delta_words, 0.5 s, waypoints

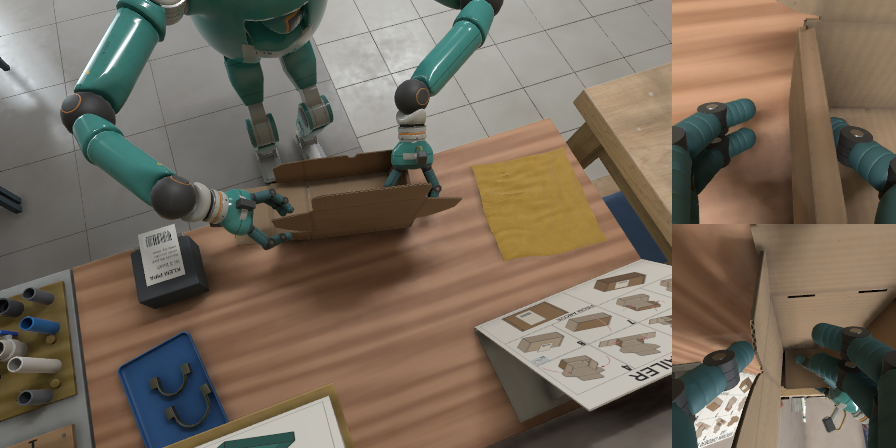R -98 783 304, 72 69 8, -10 -1 99, 40, tips 0 -30 146, 12 27 146, -12 26 146. L 181 828 361, 7 60 -79, -100 2 -7, 47, tips 0 36 146, 12 -28 147, -12 -28 147. Base. Camera 1646, 1 93 36, 100 -1 0

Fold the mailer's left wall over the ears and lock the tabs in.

R right 16 away 70 tipnear 3 cw 1 tipleft 13 close 1t500501500i500500500m500500500 L right 0 tipaway 0 close 1t500499499i500500500m500500500 B500500500
